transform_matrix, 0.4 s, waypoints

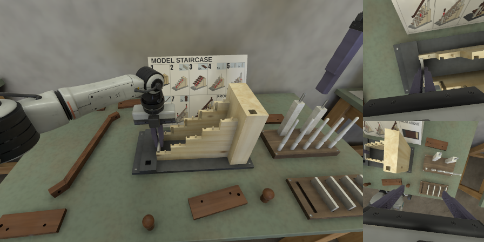R 429 -400 1062, 0 0 -100, 0 -100 0, 128. L 557 44 767, 1 0 -100, -3 -100 0, 7. Base. Head -5 42. Camera 153 -7 1236, 74 -6 -67, -8 -100 0
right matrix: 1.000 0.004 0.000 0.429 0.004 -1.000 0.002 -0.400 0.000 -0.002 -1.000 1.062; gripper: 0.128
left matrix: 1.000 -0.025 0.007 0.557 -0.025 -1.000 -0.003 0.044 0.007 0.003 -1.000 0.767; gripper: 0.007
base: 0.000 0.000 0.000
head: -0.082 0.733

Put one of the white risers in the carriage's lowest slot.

right matrix: 1.000 0.004 -0.002 0.429 0.004 -1.000 0.000 -0.400 -0.002 0.000 -1.000 1.062
left matrix: 1.000 -0.026 0.008 0.557 -0.026 -1.000 -0.003 0.044 0.008 0.003 -1.000 0.758; gripper: 0.022
